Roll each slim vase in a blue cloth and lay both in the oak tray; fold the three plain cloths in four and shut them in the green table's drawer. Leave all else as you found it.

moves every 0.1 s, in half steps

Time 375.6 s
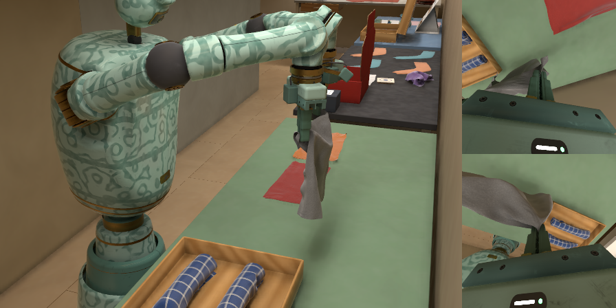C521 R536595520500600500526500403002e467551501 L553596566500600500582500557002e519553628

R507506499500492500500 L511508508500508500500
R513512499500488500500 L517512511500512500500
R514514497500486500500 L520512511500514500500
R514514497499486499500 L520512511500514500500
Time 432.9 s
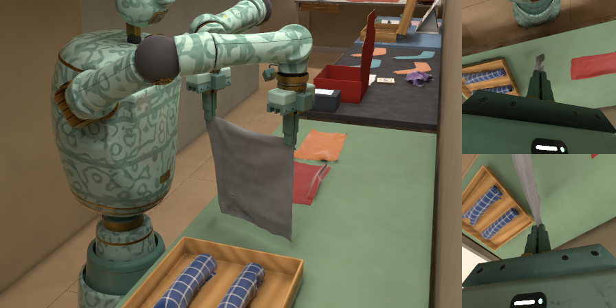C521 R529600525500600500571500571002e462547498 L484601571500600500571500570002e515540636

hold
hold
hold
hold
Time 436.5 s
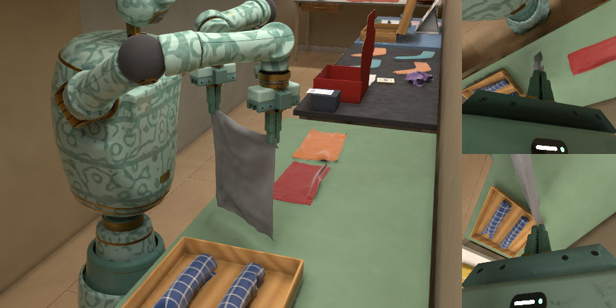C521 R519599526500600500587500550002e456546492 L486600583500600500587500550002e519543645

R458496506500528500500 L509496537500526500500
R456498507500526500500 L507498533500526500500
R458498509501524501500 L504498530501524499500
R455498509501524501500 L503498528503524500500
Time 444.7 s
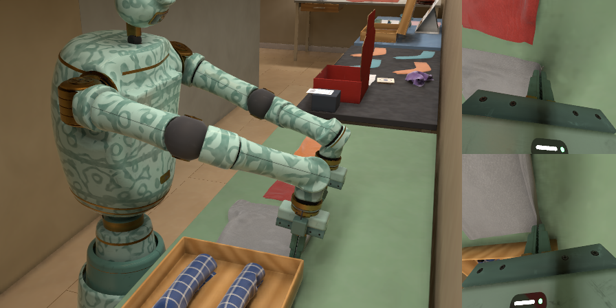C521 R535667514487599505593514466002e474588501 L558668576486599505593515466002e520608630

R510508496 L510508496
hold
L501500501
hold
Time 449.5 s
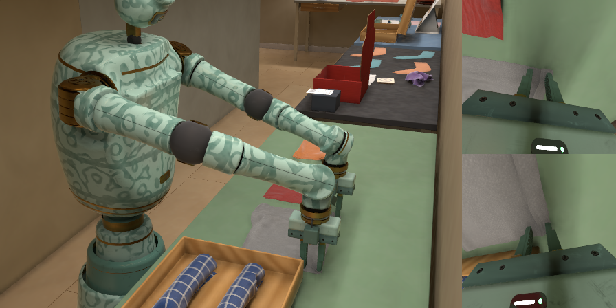C521 R544672510499600501594501465026e476592505 L567673573500600500594500465026e518608624

hold
R500504497499500499508 L500502500500500500508
hold
R500504497499500501508 L500500500500500500508
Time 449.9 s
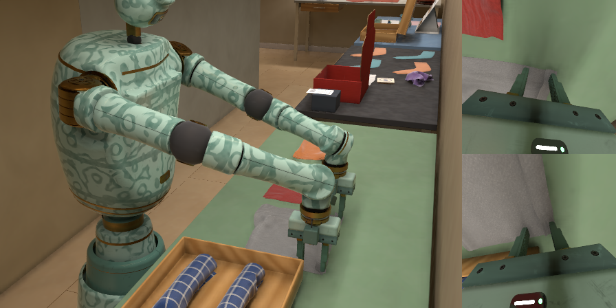C521 R544672510500600500594500465041e476592504 L567673573500600500594500465041e518608625

hold
R499502499500500500504 L500500500500500500504
R497492500 L500488500
R497478500500500500503 L499474501500500500503
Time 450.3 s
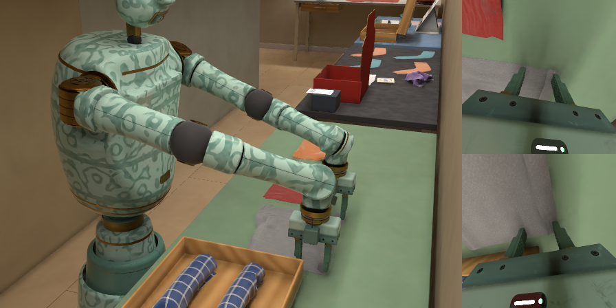C521 R544671510500600501594501465053e476591504 L567672573500600500594500465053e518608625

R493460501 L494460503
R489448503 L489450506
R475450509 L475450509
R459456516 L460454514
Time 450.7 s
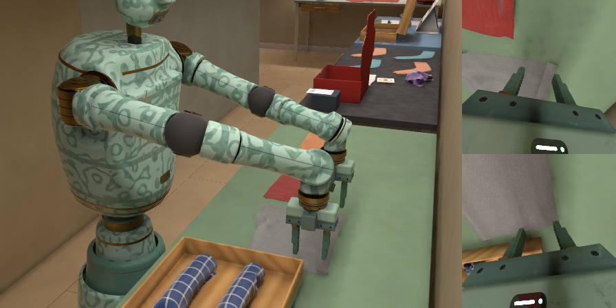C521 R541662511500600500594500465056e474584499 L565663573500600500594500465056e521607631

R443458523 L443460520
R434460527 L434462524e517502562
R435468526 L435468523
R445476521e470472473 L446476520
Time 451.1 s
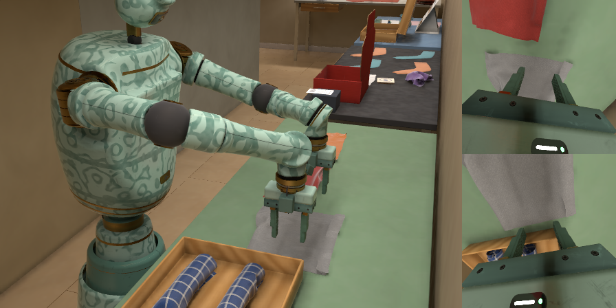C521 R530655515500600500594500465056e465576489 L554656577501600500594499465056e525608644

R468486513e484482487 L469488511
Re493492496
hold
hold
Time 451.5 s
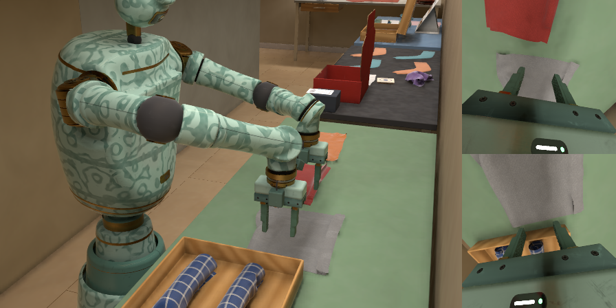C521 R525652517500600500594500465056e463573488 L548653579500600500594500465056e525607646

R504520496 L506518497
R513540490 L511538494
R518556487 L517556491
R520560486 L520560491
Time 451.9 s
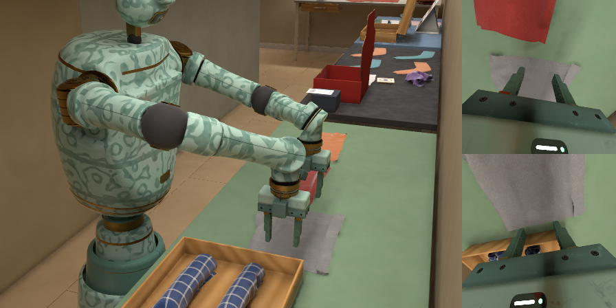C521 R527660515499600500594501465056e465578489 L551661578500600500594501465056e523611644

R518554487 L518554493
R514542491 L514542494
R508524494 L508522497
L501508499
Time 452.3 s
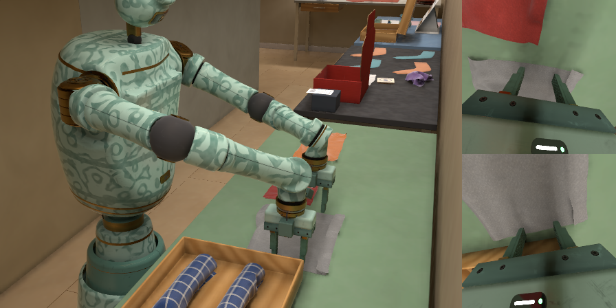C521 R530669513499600500594501465056e468585492 L554670577499600500594501465056e521615640

hold
hold
R499504499 L500502500
R499508499 L500508500
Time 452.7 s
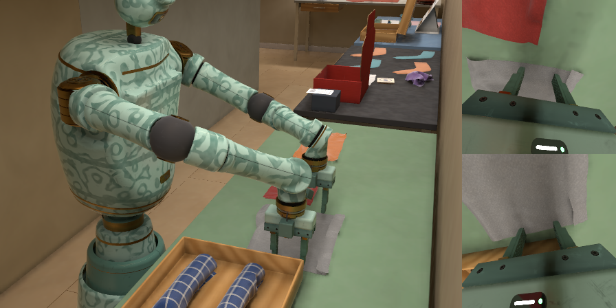C521 R530669513499600500594501465056e468585492 L554670577500600500594500465056e521615640

R499512501 L497512500
R499512501 L499512501
R499510501 L500510503
R499508501 L500508500
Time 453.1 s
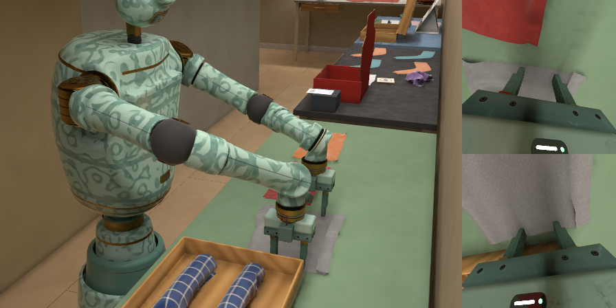C521 R530672513500600500594500465056e468587493 L554673577500600500594500465056e520616640

R497508500 L499506499
hold
hold
R499506501500500500492 L500504500500500500492
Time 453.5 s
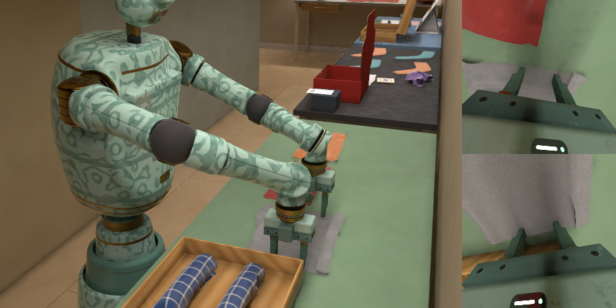C521 R530672513500600500594500465056e468587493 L554673577500600500594500465054e520616640

R499504501500500500490 L500504500500500500490
R499504499500500500492 L500504500499500499493
hold
hold
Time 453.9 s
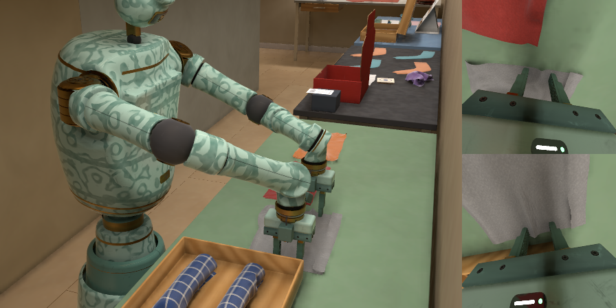C521 R530672513500600500594500465041e468587493 L554673577500600500594500465041e520616640

hold
R500504500500500500493 L500504500500500500493
hold
hold
hold
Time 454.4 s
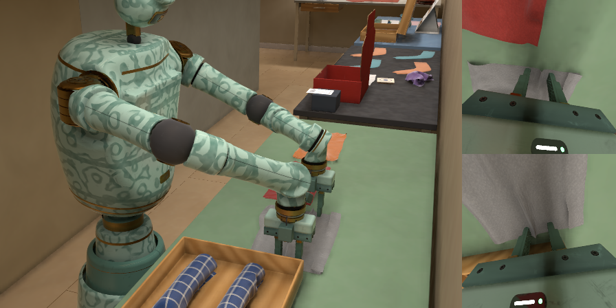C521 R530672513500600500594500465034e468587493 L554673577500600500594500465035e520616640

R497504500500500500493 L500504500500500500492
hold
hold
hold
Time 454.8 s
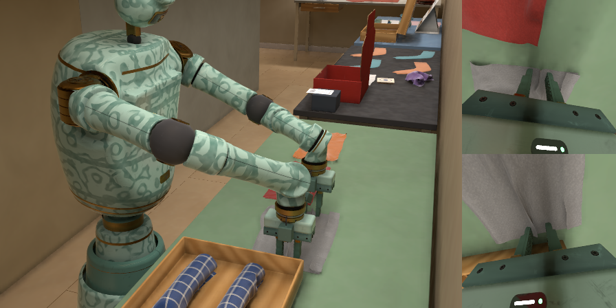C521 R530672513500600500594500465027e468587492 L554673577500600500594500465027e520616640

R499504499501500501493 L500504500500498500493
hold
hold
hold
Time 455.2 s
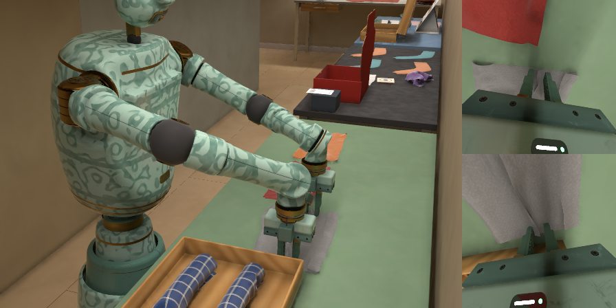C521 R530672513500600501594501465020e468587492 L554673577500600500594500466020e520616640

R500504500499500501493 L499504501500500500493
hold
hold
hold
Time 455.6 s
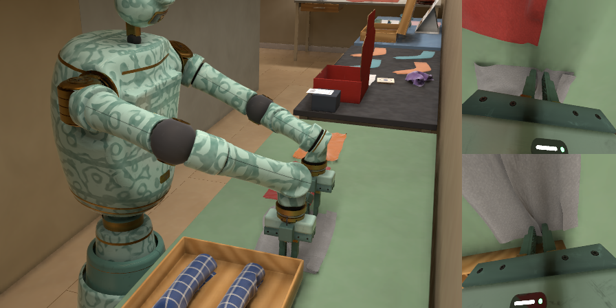C521 R531672513499600500594501465014e468587493 L554673577500600500594500465014e520616640

R497504500500500500494 L500504500500500500494
hold
R497504500500500500503
hold
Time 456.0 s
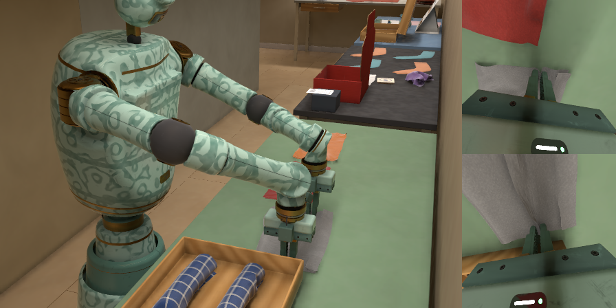C521 R530672513500600500594500465008e468587493 L554673577500600500594500465006e520616640

R497504500500500500495 L500504503500500500495
hold
hold
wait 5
R500496500 L499496501
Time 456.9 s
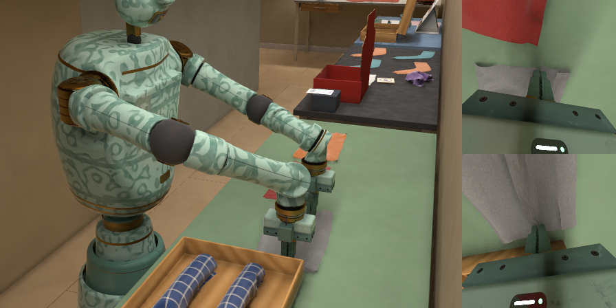C521 R530672513500600500594500465002e468587492 L554673577500600500594500465002e520616640

R500488500 L499488501
R499480501 L500476500
R499472501 L499470501
R499468501 L500466500
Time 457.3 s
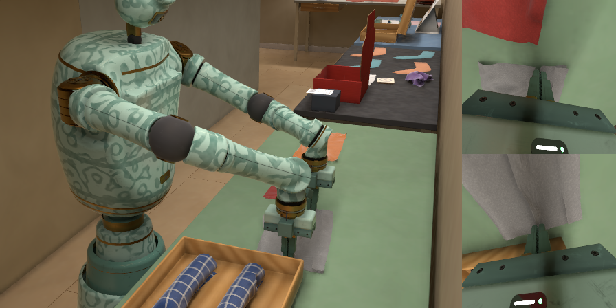C521 R530668513500600500594500465002e468584492 L554669577500600500594500465002e521615641

R499468501 L500466500
R500462500 L500462500
R500456500 L499454499
R501450499 L499448499
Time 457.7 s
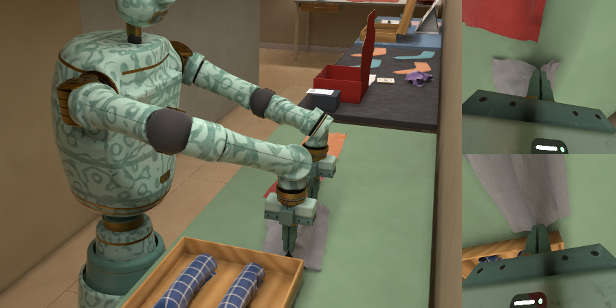C521 R531660513500600500594500465002e467580491 L554661577500600500594500465002e523611641

R501446499 L500444500
R503440500 L501440501
R503438500 L501438501
R501438499 L501440501
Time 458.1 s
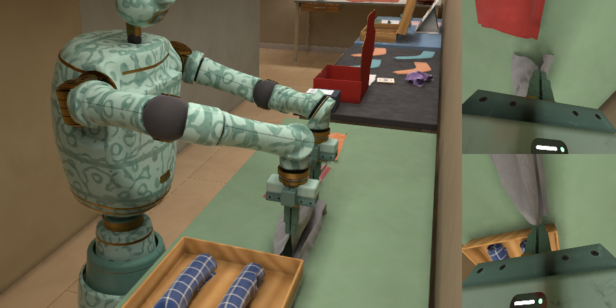C521 R531648513500600500594500465002e465573490 L554648576500600499594500465002e525604642

R501440499 L501442499
R501446501 L501446499
R501450501 L501450499
R501460499 L500460500
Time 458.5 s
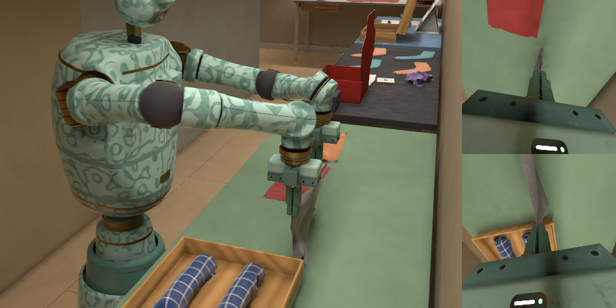C521 R532636513500600500594500466002e464566490 L555637576500600499594500465002e527596641

R501468499 L500468500
R500482500 L500482500
hold
hold
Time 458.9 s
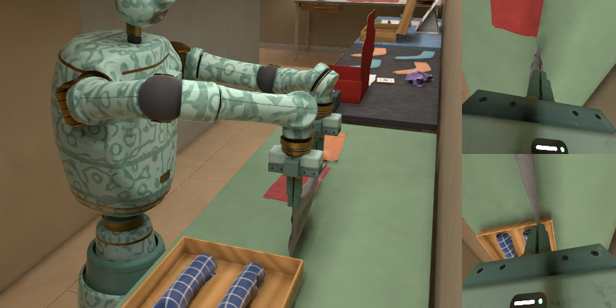C521 R532632513500600500594500465002e464564491 L555632576500600499594500465002e528593641

hold
hold
hold
hold
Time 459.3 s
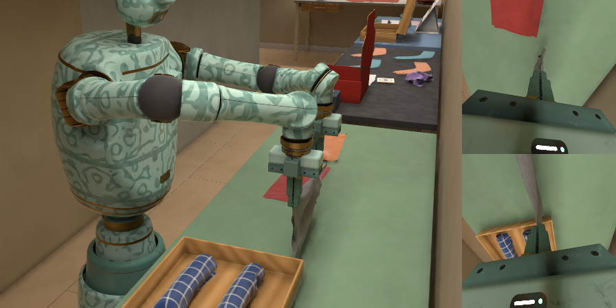C521 R532632513500600500594500465002e464564491 L555633576500600499594500465002e528593641

hold
hold
hold
hold
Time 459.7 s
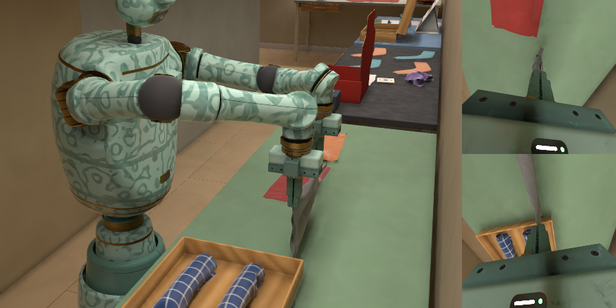C521 R532632513500600500594500465002e464564491 L555633576500600499594500465002e528593641

hold
hold
hold
hold
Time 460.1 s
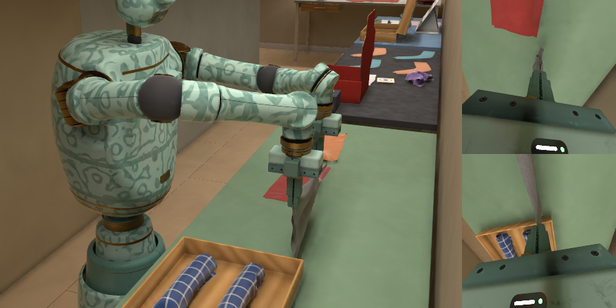C521 R532632513500600500594500465002e464564491 L555633576500600499594500465002e528593641

hold
hold
hold
hold
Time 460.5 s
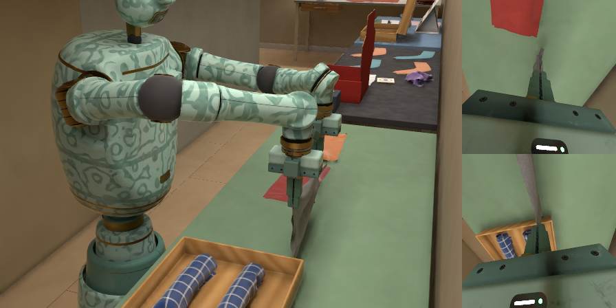C521 R532632513500600500594500465002e464564491 L555633576500600499594500465002e528593641

hold
hold
R497510503500500497500 L496510501500500497500
R496520504499500496500 L494522503499500496500
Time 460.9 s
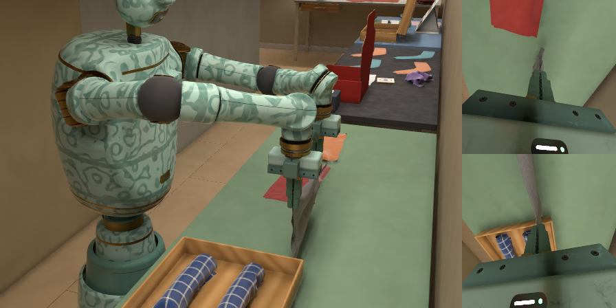C521 R532633513501600500594500465002e464564490 L555633576500600499594499465002e528594641

R493528504497500494500 L493530504499500493500
R490530504497500492500 L492530503499500493500
R487528504497500492500 L487528504497500494500e496532516
R482522507499500493500 L482522507496500493500
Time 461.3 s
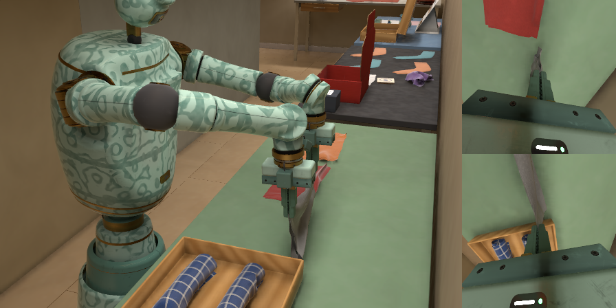C521 R529640514506600498594493465002e462567488 L553641577506600498594494465002e527600644

R476520510497500492500 L476520510497500492500
R472518511497500492500 L472518511497500492500
R469518511497500492500 L470518510497500492500
R470520513497500492500 L470520513497500492500
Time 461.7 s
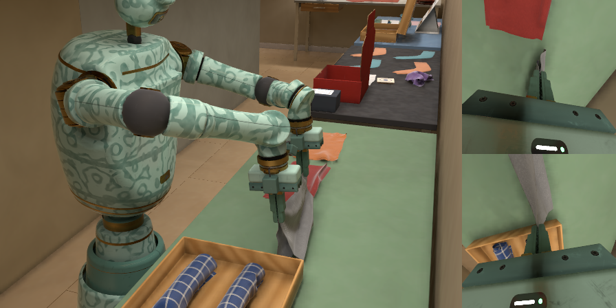C521 R524644516513599495593486466002e457569484 L547645579513599496593487466002e526604650

R470522513497500492500 L470524513496500493500
R469526511497500492500 L469526511496500493500
R468528513497500492500 L469528511497500492500
R468530513497500492500 L469530511496500490500
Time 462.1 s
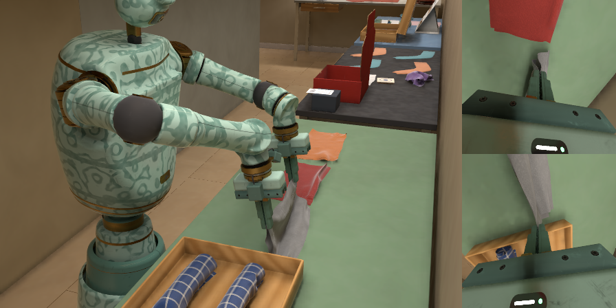C521 R517650518519598493592479466002e454571481 L541651582519598493592480466002e525609655

R469530514497500492500 L469530511497500492500
R468530513497500492500e490508493 L470530513497500492500
R472528511497500492500 L472528511497500492500
R472526511497500492500 L470528510496500493500
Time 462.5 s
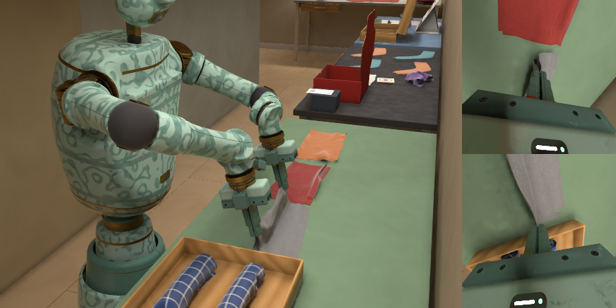C521 R511657521526596491590473466002e451573479 L534657584525596491590473467002e523615659

R472526511499500493500 L472526511496500493500e486530514
R472526509497500494500 L473524510497500492500
R473524510497500494500 L473524510499500493500
R473522510499500493500 L473524510497500494500
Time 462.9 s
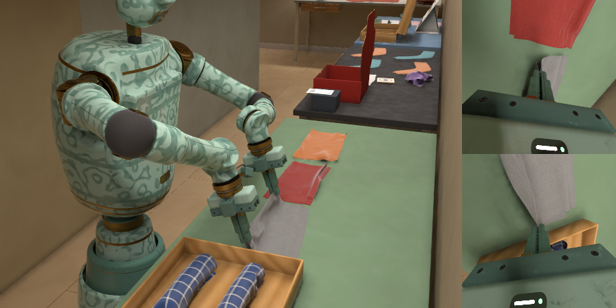C521 R506662523530595489589468467002e450577478 L529663586530595489589468467002e520620662

R475522511499500493500 L476522510497500494500
R476520510497500494500 L477520509499500496500
R479518507 L479518507499500496500
R479516507499500499500 L480516509
